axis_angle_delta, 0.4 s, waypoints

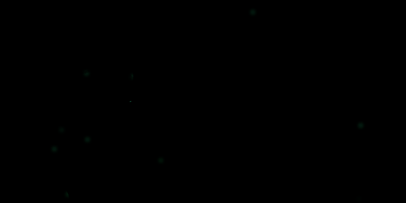R 459 -339 1318, 0 0 -100, 0 100 0, 80. L 527 375 1494, 94 0 34, 0 100 0, 80. Camera -91 497 2100, 72 -40 -56, -49 -87 -1

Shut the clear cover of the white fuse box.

right position: -0.1 0.0 0.0; rotation: 0.13 -0.99 -0.05 0.1
left position: -0.1 0.0 0.1; rotation: 0.24 -0.51 -0.83 0.1
